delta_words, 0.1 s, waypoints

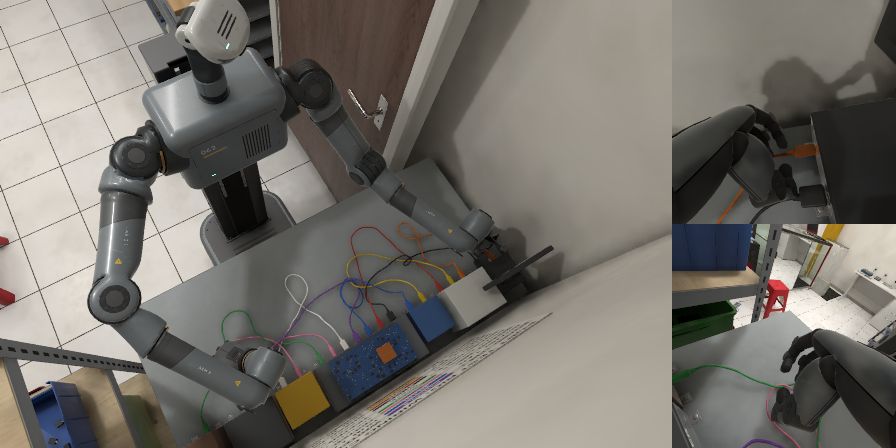R -189 1217 51, -9 97 -24, -83 6 55, 10, tips 17 28 107, 26 65 109, 6 44 75, -13 40 66. L 564 1301 421, 6 92 -38, -65 -25 -72, 10, tips 17 -28 108, 26 -65 109, 6 -44 76, -13 -40 66. Base. Camera 1342, 7 93 36, 100 -7 0

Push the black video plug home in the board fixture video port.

R right 0 tipaway 0t500500500i500500500m500500499r500501500 L left 3 up 4 away 6 cw 1 close 3t500499500i500501501m500500499r500500500 B500500502
